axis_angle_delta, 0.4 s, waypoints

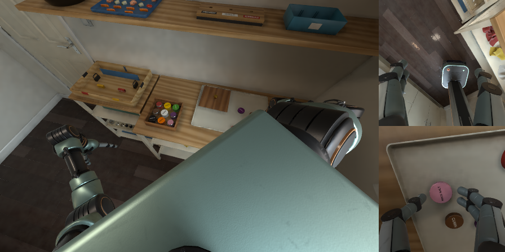R 179 -691 902, 0 0 -100, 80 61 1, 60, tips 0 -39 145, 12 38 146, -12 38 146. L 544 237 1007, 0 0 -100, 0 -100 0, 126, tips 0 75 145, 12 -74 147, -12 -74 147. Base. Camera 106 -39 1684, 39 -28 -88, -58 -82 0

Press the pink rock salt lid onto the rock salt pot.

right position: 0.2 0.0 -2.0; rotation: -0.90 -0.43 0.06 0.2; gripper: 6.2; thumb: 0.0 -0.1 0.0; index: 0.0 0.1 0.0; middle: 0.0 0.1 0.0
left position: 0.0 0.0 0.0
base: 0.0 0.0 0.0
